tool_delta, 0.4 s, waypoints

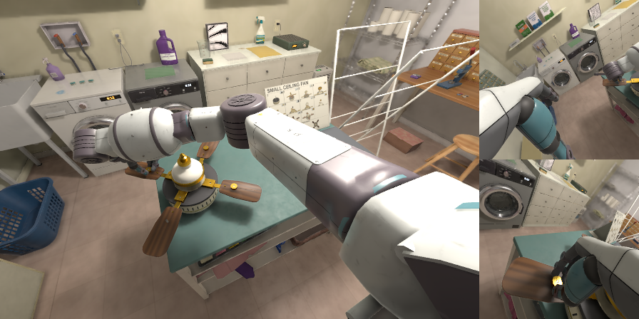R -380 568 494, 0 100 0, 51 0 86, 11, tips 19 40 153, 35 75 155, 9 70 154. L -592 128 60, 0 100 0, 42 0 -91, 119, tips 21 14 152, 30 -130 154, 6 -130 154. Base. Head -25 46. Camera 687, 0 72 69, 100 0 0

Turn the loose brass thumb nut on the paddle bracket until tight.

R504499499500499538489t511532488i495479491m499490495 L499499501500500500500 B500500500 E500500
